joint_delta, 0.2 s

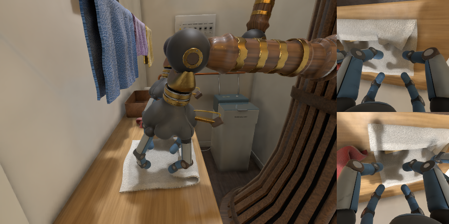R joints -21 7 -11 87 6 -76 -15, 580 89 926, 21 23 -95, 65 69 32, 74, tips 0 -47 179, 47 0 179, 0 47 179, -47 0 179. L joints 11 -4 -3 99 13 -83 -54, 570 242 921, 24 -20 -95, -66 69 -31, 73, tips 0 47 179, 46 0 179, 0 -46 179, -46 0 179. Torso joints 667. Base. Camera 534 632 1202, 3 -93 -36, -100 -2 -3

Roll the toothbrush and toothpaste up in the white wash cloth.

R519475514505572585433500t500500500i500500500m500500500r500500500 L525529527459585479437499t500499500i500500500m500500500r500500500 B500500500
